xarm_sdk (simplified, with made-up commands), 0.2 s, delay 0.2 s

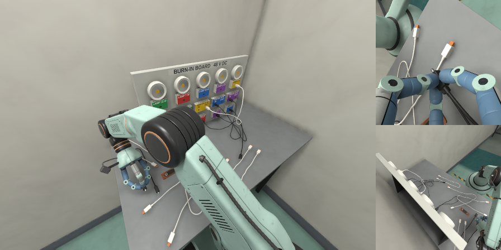R 358 192 869, -75 -11 -65, 64 11 -76, 6, tips 0 -8 141, 12 3 143, -12 3 143. Base. Head -31 39. Camera 75 165 1344, 66 -41 -63, -52 -85 0
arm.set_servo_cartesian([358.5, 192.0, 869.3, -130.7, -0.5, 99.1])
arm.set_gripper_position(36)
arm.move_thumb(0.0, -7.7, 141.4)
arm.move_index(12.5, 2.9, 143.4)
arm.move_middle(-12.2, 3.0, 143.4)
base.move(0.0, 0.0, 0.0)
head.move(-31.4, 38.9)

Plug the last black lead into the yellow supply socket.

arm.set_servo_cartesian([344.4, 164.0, 904.6, -130.9, -2.6, 121.0])
arm.set_gripper_position(0)
arm.move_thumb(0.0, -3.2, 138.9)
arm.move_index(-4.1, -1.8, 134.6)
arm.move_middle(5.8, -2.0, 133.5)
